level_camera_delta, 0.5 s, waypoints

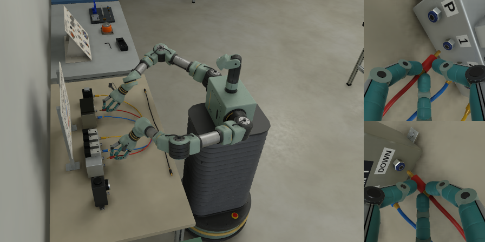R -382 1343 1566, -61 77 -18, 74 64 22, 11, tips 0 -20 147, 11 4 146, -8 2 146. L -278 1344 1191, -63 76 -17, -73 -65 -20, 12, tips 0 20 146, 11 -5 145, -8 -5 145. Base. Camera 1400, 4 67 74, 100 -6 0

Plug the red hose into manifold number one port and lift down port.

R482498494501497498489t500500500i491499497m510498495 L480498496500501500488i492501497m509501496 B500500500
